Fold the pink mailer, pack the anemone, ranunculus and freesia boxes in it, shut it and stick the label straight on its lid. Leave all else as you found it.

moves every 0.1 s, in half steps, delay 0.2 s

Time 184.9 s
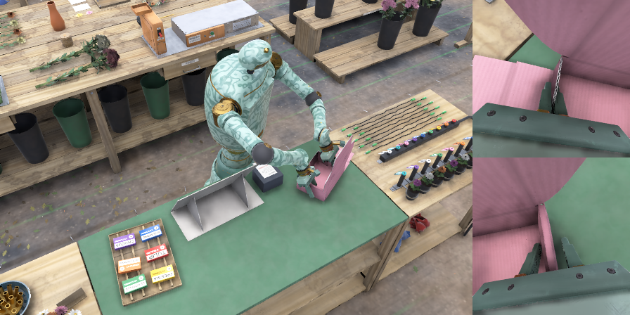C547 R592903564542584465446493416045e526812548 L628907608547583471445502416003e602862696

R506496494465498504500
R507498495473498503500
R505498496482498502491
R497498492490500501500
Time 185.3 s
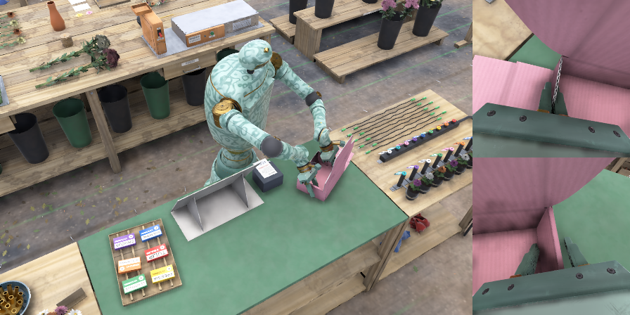C547 R593902563541574447448471420051e535811557 L628907608547583471445502416003e602862696

R493496487496500501491
R491496486
R493494487
R495496491
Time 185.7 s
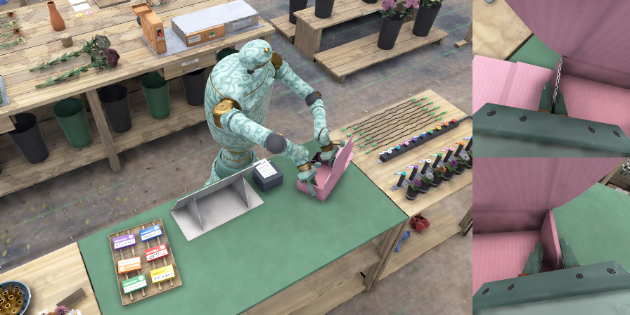C547 R593901562541571443449466421034e536809557 L628907608547583471445502416003e602862696

hold
hold
hold
R500506494
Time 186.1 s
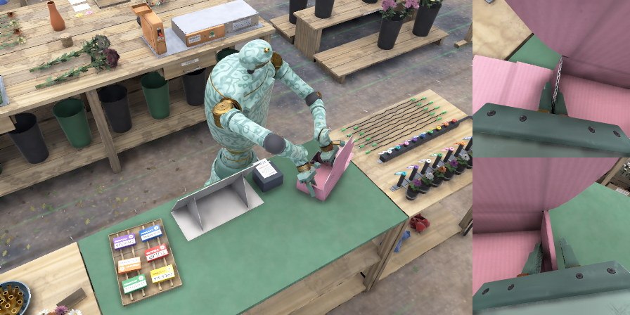C547 R592901561541571443449466421035e535809557 L628907608547583471445502416003e602862696

R500512494
R498518494
R497522492
R497522492
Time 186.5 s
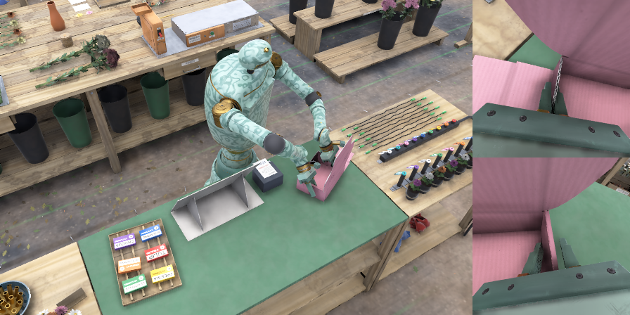C547 R592902561542571443449467421034e535810557 L628907608547583471445502416003e602862696

hold
hold
hold
R500520489
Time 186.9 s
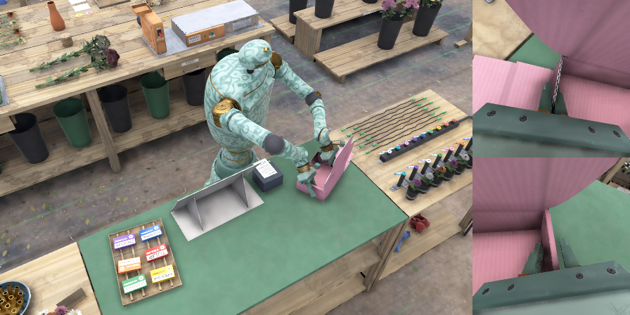C547 R592902561541572444449467421034e535810556 L628907608547583471445502416003e602862696

R502524489
hold
hold
hold
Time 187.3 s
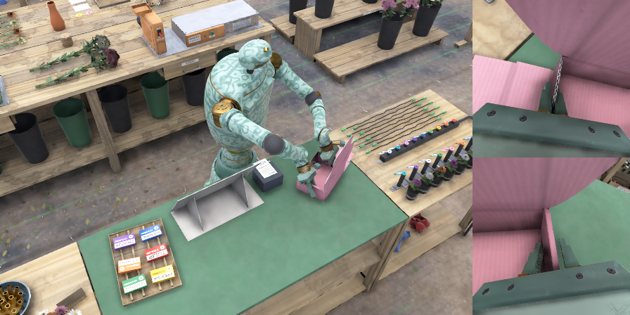C547 R592902561540572444449467420034e535810556 L628907608547583471445502416003e602862696

R503504497500500500500 L503504497500500500500
hold
hold
hold
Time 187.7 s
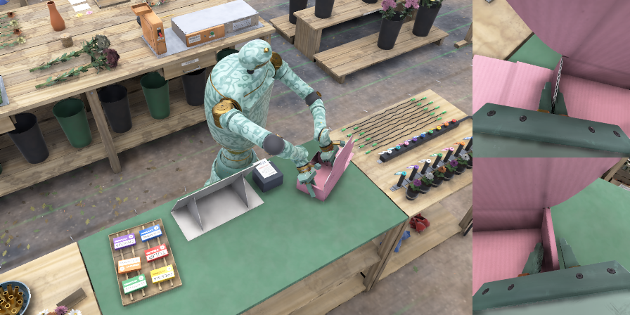C547 R592903561540574445450468420033e535810556 L629907608547583470445501416002e602862696

hold
L500508500
L502512499
L502516499
R499506498500500500500 L502520499
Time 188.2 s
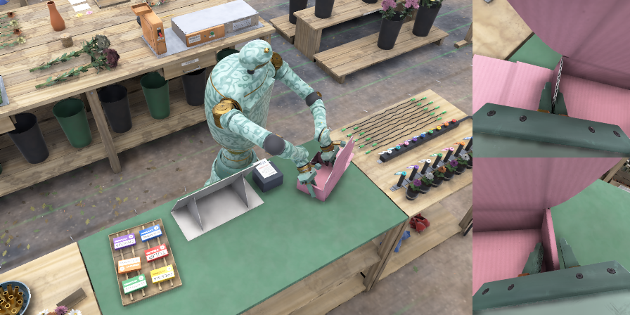C547 R593902561540573445450467420033e535810556 L629907608547583470445501416002e602862696

R499506498502502506500
R501504496506506511500
R502502495510510518500
R502502493512512523500
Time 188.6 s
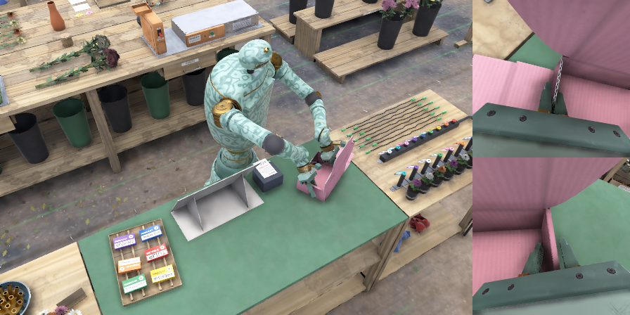C547 R592903561538575445450467420033e535810556 L629907607547583470445501416002e601862696

R500500494513512525500 L503520501
R500500494512512523500
R501498496511510519500
R501498496507506513500e499508498
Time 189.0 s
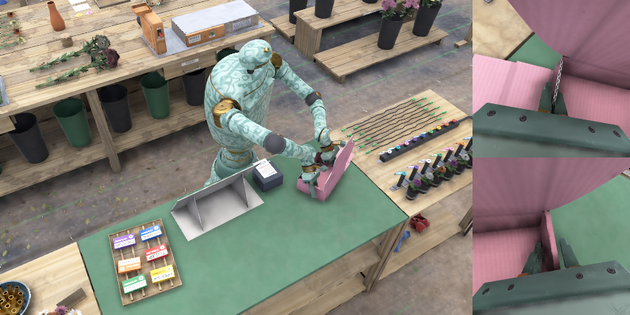C547 R592903561521584450449466421034e536809557 L629907607547583470446500416002e601862696

R501500496505502507500
hold
hold
hold
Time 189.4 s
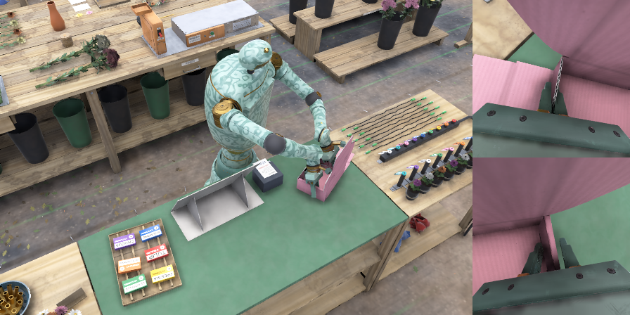C547 R592903560512588454449466421034e536810557 L629907607547583470445500416002e602862696

R499502496499500492500
R499502496501498485493
R497504497502496476500
R495506498504496469500
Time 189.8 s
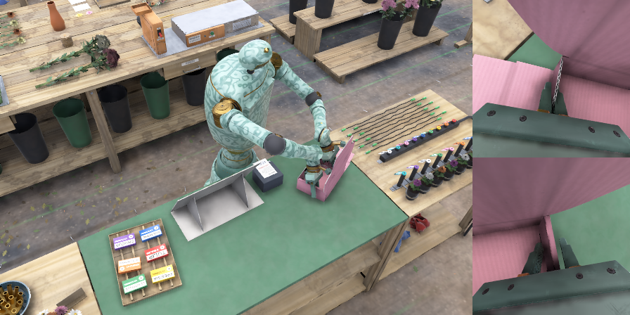C547 R592903560516588454447468421034e534810555 L629907607547583470445501416002e602862696

R493506498505496466500
R494506500506494468500
R494506500505496477500
R496506499504498486500
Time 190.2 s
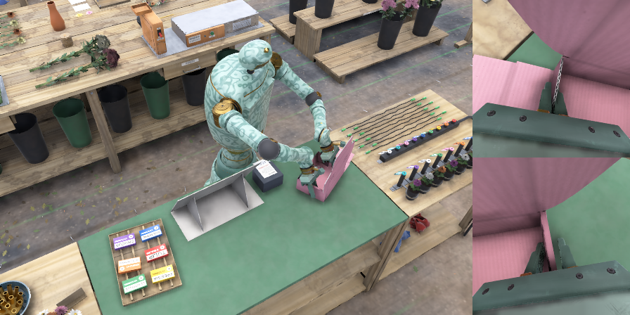C547 R592903561537583458445483418028e526813548 L628907607546583470445500417002e602862696

R496506499502500493500
hold
R497506499
hold
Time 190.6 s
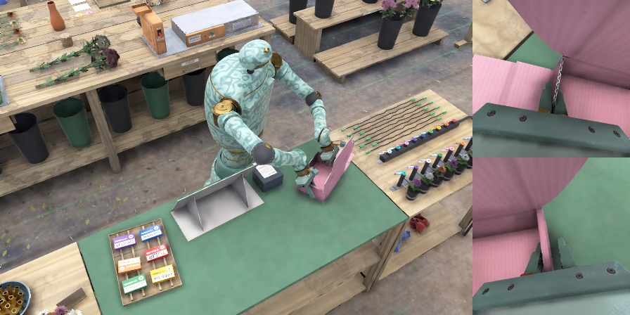C547 R591903561546580461445491417027e523814546 L628907607546583470445500417002e602862696

hold
R499510498
R499516498
R499520498
R499524498
hold
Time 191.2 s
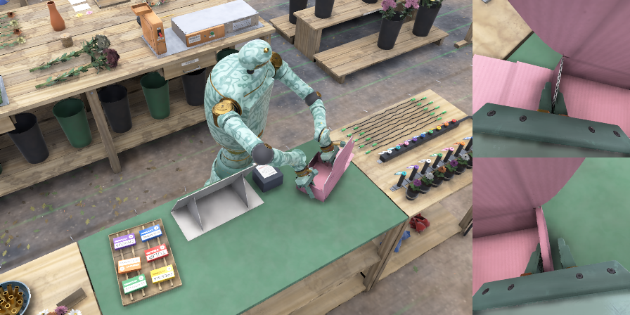C547 R591904561545580461445491417027e523814546 L628907607546583470445500417002e602862696

hold
R499520496
hold
hold
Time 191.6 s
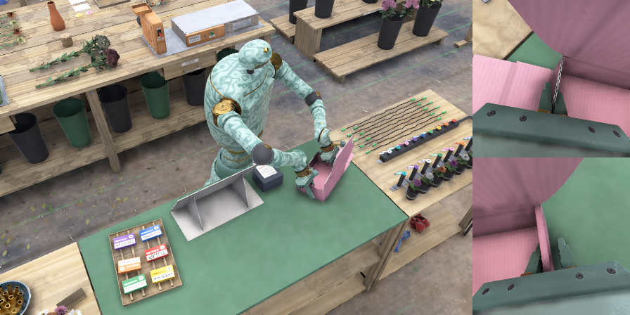C547 R591904561545581463445492417027e523815546 L628907607546583470445500417002e601862696

R501516496
R502512495495500498497
hold
R502512493495500498497
hold
R500512494493502498497
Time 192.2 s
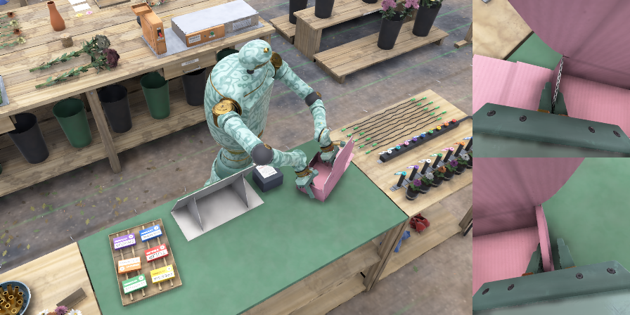C547 R591904562545581463446492416023e522815546 L628907607546583470445500417002e602862696

hold
hold
R499512492
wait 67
R502518493
R502524493
hold
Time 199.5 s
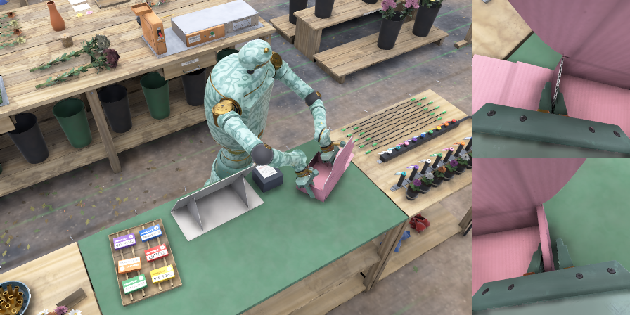C547 R591904562545581464446493416022e522815546 L628907607546583470445500417002e602862696

R502524493493504498497
hold
R501524491
R501524491491504499497
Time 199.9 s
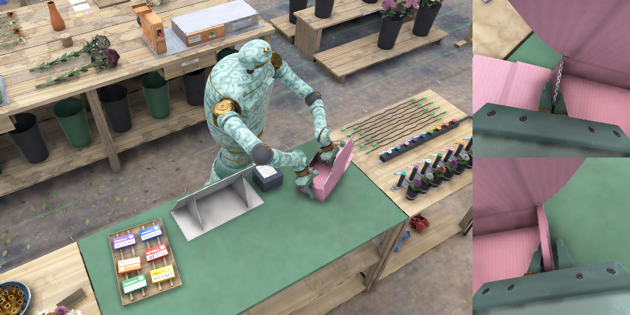C547 R592904562546581464446494416020e522815546 L628907607546583470445500417002e602862696

hold
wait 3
R504526492
R504528494
R504504499500500500500 L504504499500500500500
